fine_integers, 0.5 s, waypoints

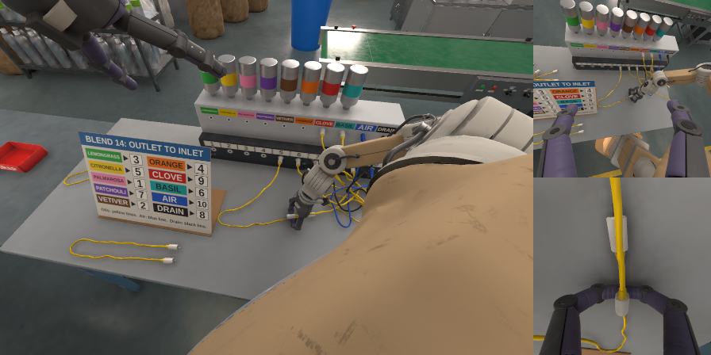R 258 -369 -2, 16 20 -97, -77 64 0, 0, tips 0 -9 129, 0 8 128. L 365 -166 555, 11 -57 -82, -83 -51 25, 126, tips 0 75 146, 0 -74 147. Base. Head -45 52. Camera 67 -57 703, 43 -43 -79, -71 -71 0
25810,-36863,-159,-12395,26283,1640,5,0,-867,12854,0,797,12840,36525,-16584,55463,23207,-11866,5076,12610,0,7454,14603,0,-7406,14655,0,0,0,-7850,9091

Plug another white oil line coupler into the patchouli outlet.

26459,-36565,2177,-11721,26482,1618,0,0,-207,12565,0,-129,12400,36558,-16593,55445,23201,-11864,5084,12610,0,7455,14602,0,-7405,14655,-10,12,1,-7847,9090
